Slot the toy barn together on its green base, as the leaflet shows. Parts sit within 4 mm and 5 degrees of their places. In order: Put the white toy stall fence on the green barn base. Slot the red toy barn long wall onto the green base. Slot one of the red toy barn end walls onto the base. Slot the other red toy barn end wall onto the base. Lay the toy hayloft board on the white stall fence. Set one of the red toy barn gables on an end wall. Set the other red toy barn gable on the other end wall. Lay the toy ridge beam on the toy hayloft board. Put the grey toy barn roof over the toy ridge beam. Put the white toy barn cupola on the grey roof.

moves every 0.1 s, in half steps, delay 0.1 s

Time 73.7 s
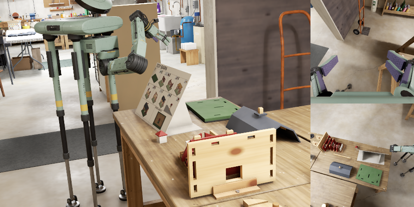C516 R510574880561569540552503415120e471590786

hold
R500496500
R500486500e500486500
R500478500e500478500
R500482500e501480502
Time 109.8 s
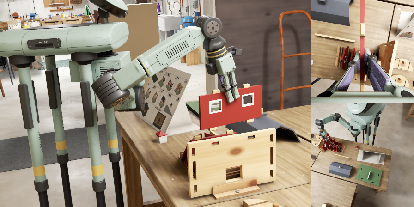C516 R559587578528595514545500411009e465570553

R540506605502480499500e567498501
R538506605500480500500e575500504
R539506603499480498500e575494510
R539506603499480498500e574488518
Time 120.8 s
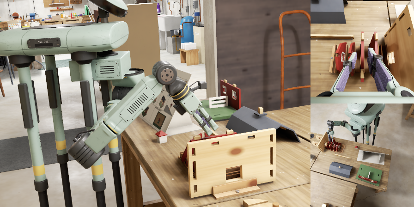C516 R537612570555582515526500404030e435621557

hold
R501502502
R505516502
R512534502
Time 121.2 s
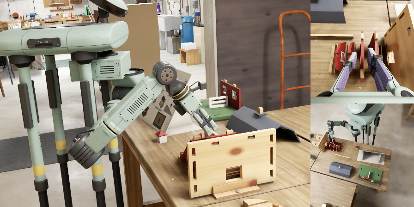C516 R537612570555582515526500404030e435621557

R515548505
R515552505
R512546504
R510536503
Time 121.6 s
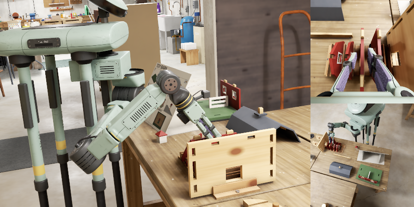C516 R540621570555582515526500404030e435628559

R505520502
hold
hold
R500500500500500500470
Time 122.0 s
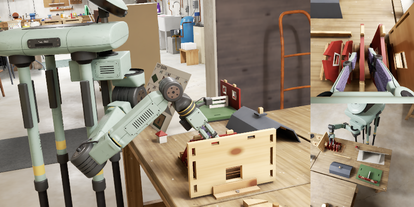C516 R541626571555582515526500404030e435631560

hold
hold
hold
hold
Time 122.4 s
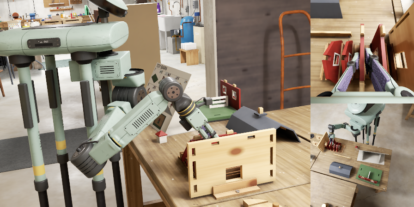C516 R541626571555582515526500404010e435631560

hold
hold
hold
hold
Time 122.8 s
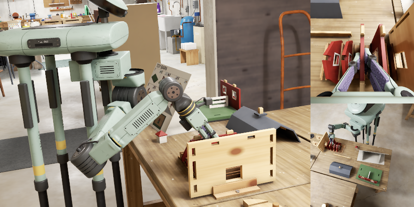C516 R541626571555582515526500404008e435631560

hold
R500478500
R501452502
R502426506
R506408510
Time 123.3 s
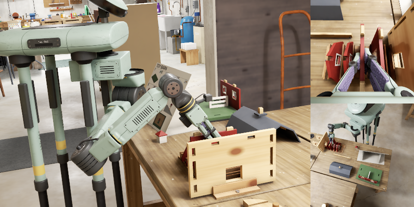C516 R541620571555582515526500404008e437624557

R510402520
R516406530
R522426545
R530442557
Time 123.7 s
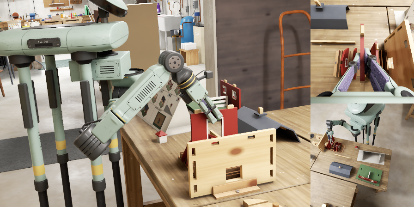C516 R544600576555582515526500404008e445607551

R537470571
R545488583502502499500
R548500591
R549502599
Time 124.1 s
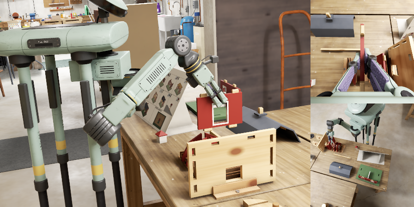C516 R552594592555582515525500403008e456596549

R549502601
R551502598
R551504598499502498500
R551504600
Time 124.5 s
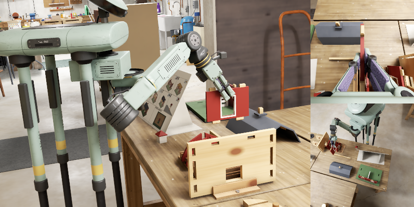C516 R562595610555582514525500403008e468587549

R547502600
R546502602502500499500
R544504603
R538504603e592452547
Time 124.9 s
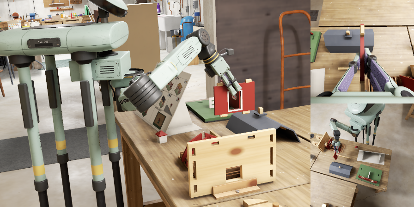C516 R572595631555582513524500403008e488574554

R533504608e596458556
R526506608501502497500e606482560
R521508610e609494566
R516510608500502500500e607504573
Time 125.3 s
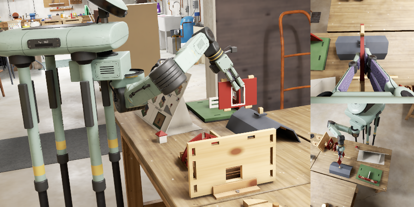C516 R580597657556582513523500403008e514565569

R508510609e607514582
R503510613e599512589
R499512610e575494590
R496516612502502499500e571500596
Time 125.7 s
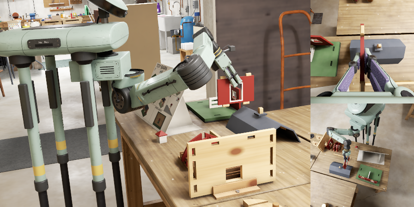C516 R582599680555582512522500403008e535566588

R495524605e568516598
R495534604e557514598
R496544601e545508594
R494550597
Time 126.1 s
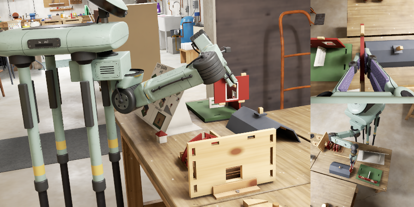C516 R581605703556582512521500402008e547568609

R494556582
R494558569500500500500
R494550550
R495536530
